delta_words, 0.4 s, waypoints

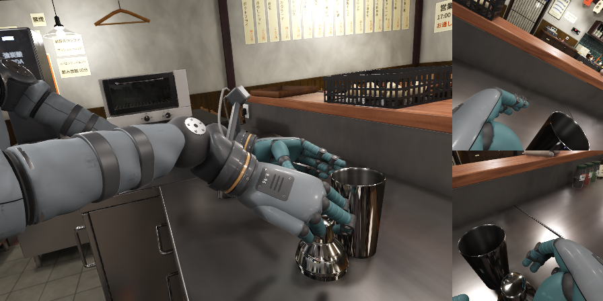R 104 218 375, 36 78 50, 81 0 -59, 57, tips 15 11 125, 24 83 125, 6 83 125, -10 40 66, -21 39 59. L 149 195 490, 50 41 -77, -84 0 -54, 96, tips 15 12 123, 21 -102 125, 4 -107 125, -13 -107 121, -29 -104 102. Camera 316, -3 26 96, 99 12 0

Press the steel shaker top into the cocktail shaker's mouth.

R right 10 down 24 away 14 tipaway 0 close 20t500512500i500487500m500486500r500500499l500500500 Li500497499m500500500r500500500l500500500
